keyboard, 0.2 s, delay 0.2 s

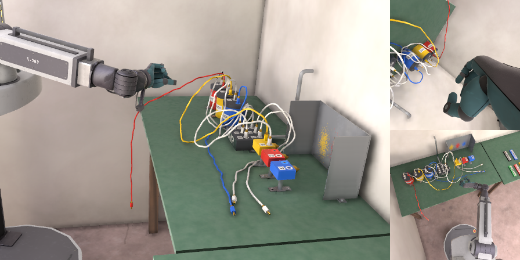R -50 427 1493, 93 4 37, -38 9 92, 8, tips 17 28 104, 18 67 105, 7 36 87, -9 32 78, -19 33 70. Base. Camera 1518, 2 38 93, 100 -5 0

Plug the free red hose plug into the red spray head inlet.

> x1 B -33 6 0.0
